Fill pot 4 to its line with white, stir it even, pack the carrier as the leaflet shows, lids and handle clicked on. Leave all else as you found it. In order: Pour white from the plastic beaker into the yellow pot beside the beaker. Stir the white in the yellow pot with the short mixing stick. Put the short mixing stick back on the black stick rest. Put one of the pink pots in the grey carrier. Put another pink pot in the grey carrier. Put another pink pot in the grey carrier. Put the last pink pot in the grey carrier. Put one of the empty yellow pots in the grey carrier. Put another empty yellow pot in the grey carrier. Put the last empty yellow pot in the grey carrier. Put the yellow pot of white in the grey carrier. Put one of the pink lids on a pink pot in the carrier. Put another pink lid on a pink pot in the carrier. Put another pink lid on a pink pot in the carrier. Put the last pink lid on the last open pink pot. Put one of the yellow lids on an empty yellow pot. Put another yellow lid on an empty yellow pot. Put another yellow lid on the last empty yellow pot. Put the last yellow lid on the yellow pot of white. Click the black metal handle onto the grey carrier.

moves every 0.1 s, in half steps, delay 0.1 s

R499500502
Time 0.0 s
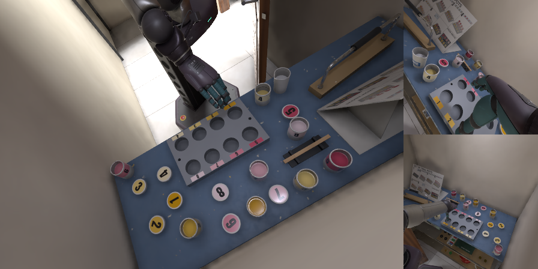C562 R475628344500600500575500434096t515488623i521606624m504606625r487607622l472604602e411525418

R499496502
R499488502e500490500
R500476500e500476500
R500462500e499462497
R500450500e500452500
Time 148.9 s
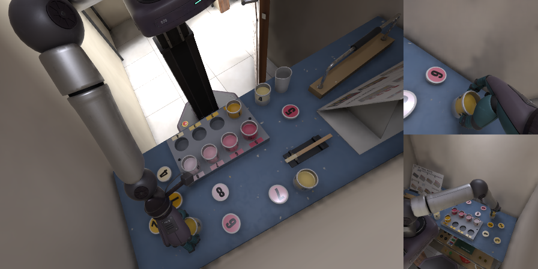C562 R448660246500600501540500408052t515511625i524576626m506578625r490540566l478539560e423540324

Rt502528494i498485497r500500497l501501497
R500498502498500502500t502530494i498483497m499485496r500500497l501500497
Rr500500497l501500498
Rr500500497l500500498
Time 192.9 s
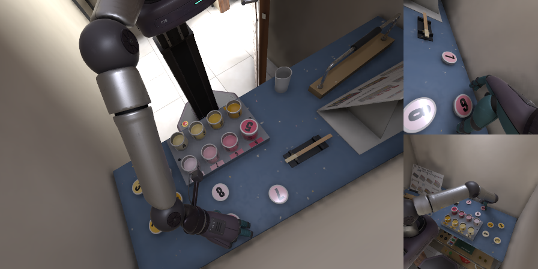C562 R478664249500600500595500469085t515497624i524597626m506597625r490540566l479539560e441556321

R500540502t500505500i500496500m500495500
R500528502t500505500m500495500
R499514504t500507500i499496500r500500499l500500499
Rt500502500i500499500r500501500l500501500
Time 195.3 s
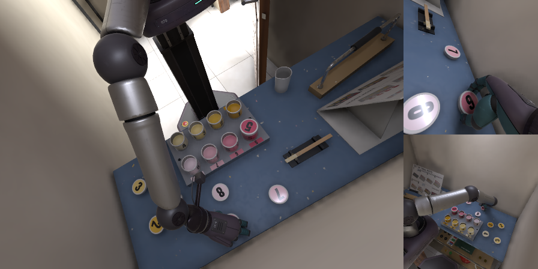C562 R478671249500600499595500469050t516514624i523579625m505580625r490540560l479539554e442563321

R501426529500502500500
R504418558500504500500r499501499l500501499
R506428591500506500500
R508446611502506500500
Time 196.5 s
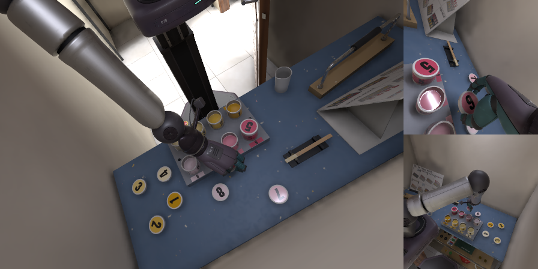C562 R481648294500600499592500460050t515514624i524579625m505580625r490542556l478541551e415523331

R507496593500504500500
R507518562
R504522531
hold
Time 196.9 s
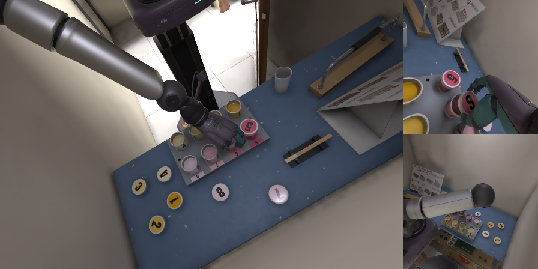C562 R482647311500600499590500457050t515514624i524579625m505580625r490542556l478541551e400530337

hold
hold
hold
R500500502
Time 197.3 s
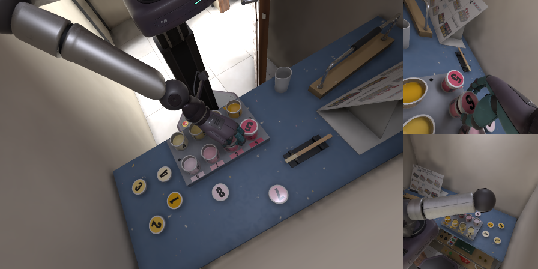C562 R483648312500600499590500457050t515514624i524579625m505580625r490542556l478541551e398533337

hold
R500500502
R500504502
R499508504t503532492i498483497m501482495r500501499
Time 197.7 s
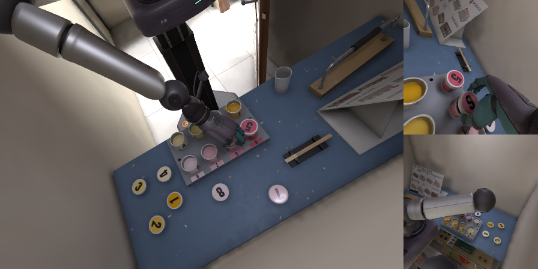C562 R483649312500600500590500457050t515514624i524579625m505580625r490542556l478541551e398533337

R497512504
R498514502
R500514502
R500514502
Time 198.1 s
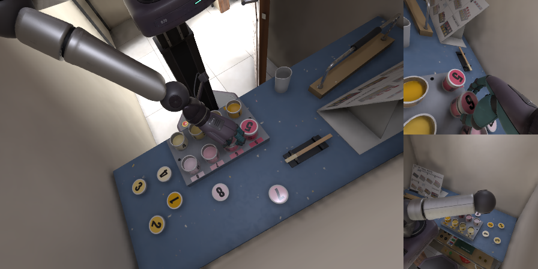C562 R483650312500600500590500457050t515514624i524579625m507580625r490543556l478541551e397535337

R500510502
hold
R500498502
hold
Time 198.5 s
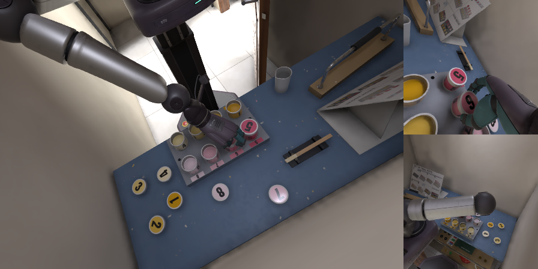C562 R483652312500600500590500457050t515514624i524579625m507580625r490543556l478541551e397537336

hold
hold
hold
hold
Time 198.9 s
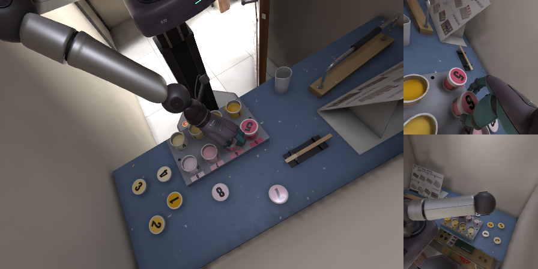C562 R483652312500600500590500457050t515514624i524579625m507580625r490543556l478541551e397537336

hold
R500502502498500498500t504532492
R500508502
R500512502
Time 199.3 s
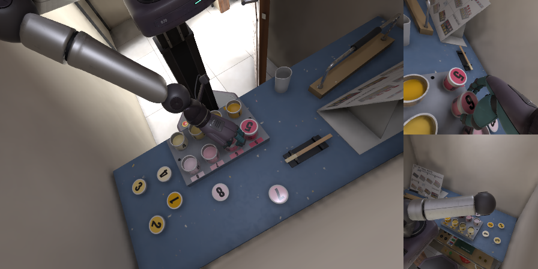C562 R483652312500600499590500457050t515514624i524579625m507580625r490543556l478541551e397537337

R500516502
R500520502500502500500
R498524502
R498528502t502534492m499484496
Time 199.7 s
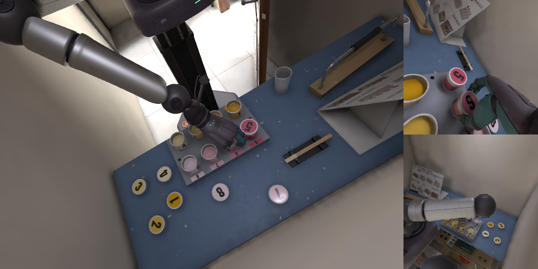C562 R483653312501600499590499457051t515513624i524578625m507579624r490543556l478541551e396539337

R497530504
R500500500
R500494502
hold
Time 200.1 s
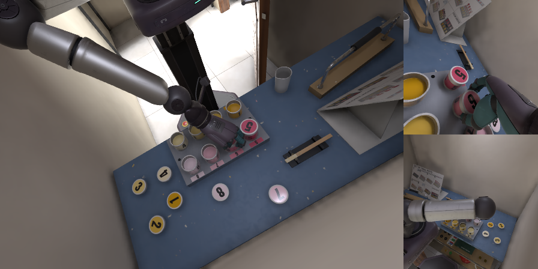C562 R483655312501600499590499456047t515515624i524577625m506578624r490543556l478541551e395541337

R501494504
hold
hold
R498496502t501521497i499490499m500489498
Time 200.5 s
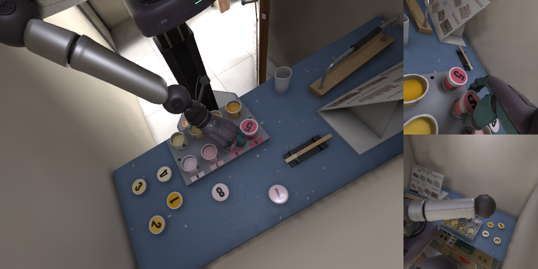C562 R483653312501600499590499456048t515515624i524577625m506578625r490543556l478541551e396539337

Rt500505500i500498500m500497500
R497494504t500499500i500501500m500501500
R499496504t500497500i500503500m500503500
Rt500493500i500507500m500507500r500500501l500500501
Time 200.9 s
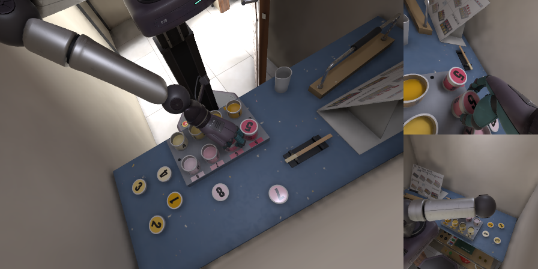C562 R483653312501600499590499456051t515513625i524578625m506579625r490543556l478541551e395539337

Rt500485500i500516500m500516500r500499504l500499503
Rm500515500r500497505l501497504
Rt500494500i500506500m500506500r500498506l501498505
Rt500501500m500499500r500500504l500499503
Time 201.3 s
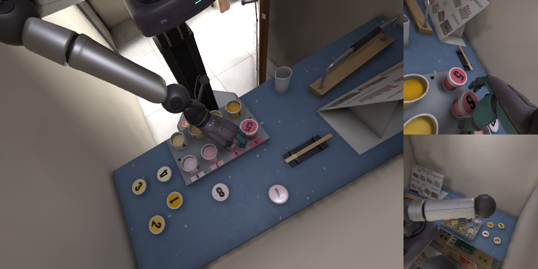C562 R483653312501600499590499456079t515500625i524593626m506594625r490541559l478540553e395539337

R500486500t500497500i500504500m500503500r500500504l500500502
R500462500r500500502l500500502
R513448484500498500500r500500502
R534450459500496500500r500500502l501500502
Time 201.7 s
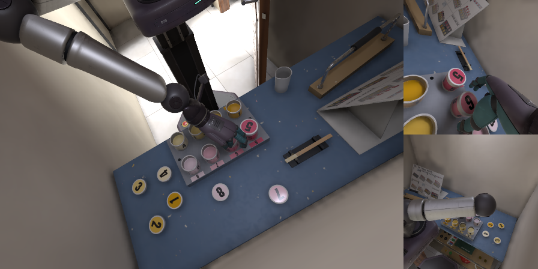C562 R483651312501600499590499456086t515497625i524597626m506597625r490540564l478539557e396536337

R557472433500492500500
R571500413500492500500
R576522406500490502500l500500501
R576534404500490502500
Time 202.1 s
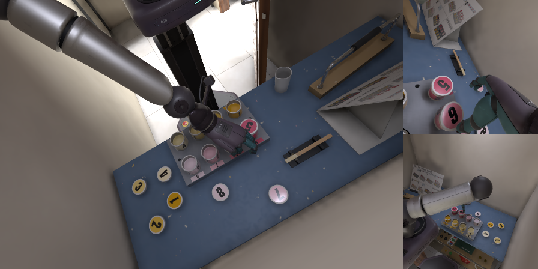C562 R490645303501600499591499459088t515496625i524598625m506598625r490540566l479539559e412525332

R576538404500490500500e657518464
R576540404500490500500e651534473
R576538404500492500500e644550480
R576538404500492500500e626568486
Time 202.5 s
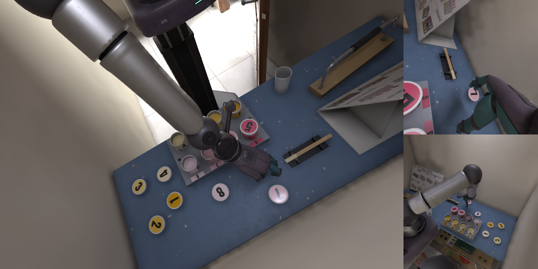C562 R503652285500600500594500465088t515496625i524598625m506598625r490540566l479539560e439527325

R563544420498492500500e603580490
R545552445e570580494
R524546470498496502500e537564497
R508528487e517540497
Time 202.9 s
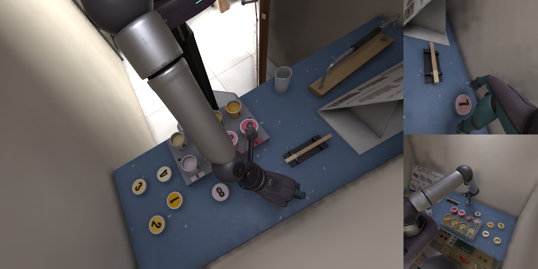C562 R515660271500600501595500470088t515496625i524598625m506598625r490540566l479539560e458539323

hold
R498502502
hold
hold
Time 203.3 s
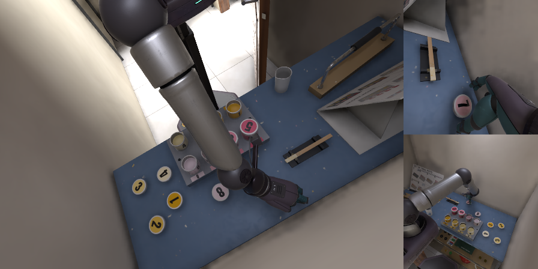C562 R516663269499600500596501470088t515496625i524598625m506598625r490540566l479539560e460544323

hold
hold
R498498500
hold
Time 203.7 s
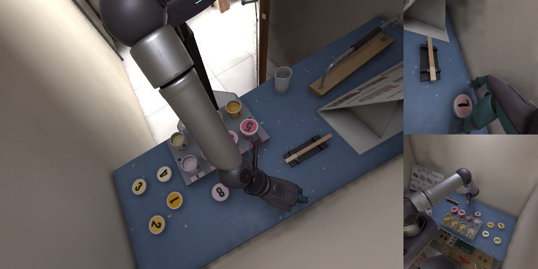C562 R516664269499600500595501470088t515496625i524598625m506598625r490540566l479539560e460544323

hold
R498498502
hold
hold
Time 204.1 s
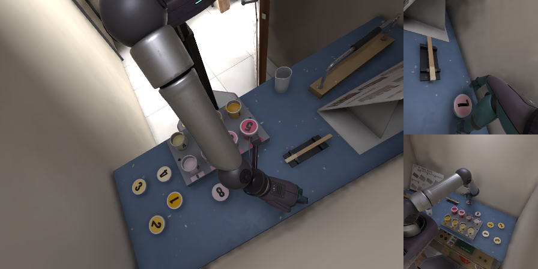C562 R516664269499600500595501470088t515496625i524598625m506598625r490540566l479539560e460544323

R497514504500502498500t500510500i500490500m500490500
R497530504t500508501i499496501m500496500r500500499l500500499
R495542503t500502500i500497500m500497500r499500500l500501500
R498540502t500502499i500497499m500496500
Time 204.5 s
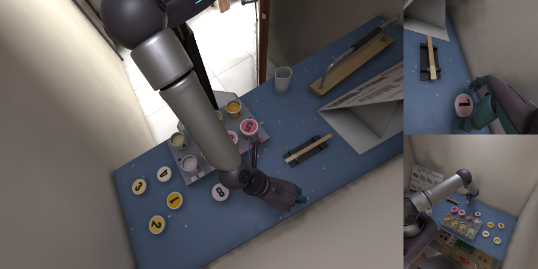C562 R516666269500600500595500470075t515503625i524592626m506592625r490540566l479539560e460546322

R500528502t500501499i500499499
R500514502t500503500i500497500
Rt500508500i500495500m500496499r501500499l500500499
Rt501518500i499489500m500491499r501500497l500500498
